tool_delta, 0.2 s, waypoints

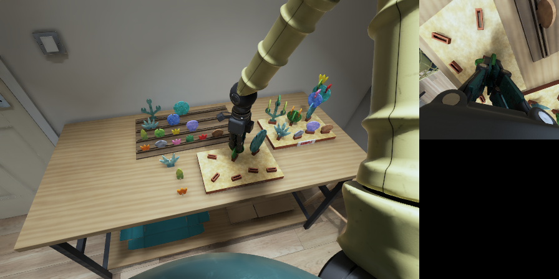R 107 591 557, 0 100 0, 52 0 85, 5. Base. Camera 701, 0 71 70, 100 0 0

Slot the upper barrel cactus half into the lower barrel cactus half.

R500500510499500500495 B500500500
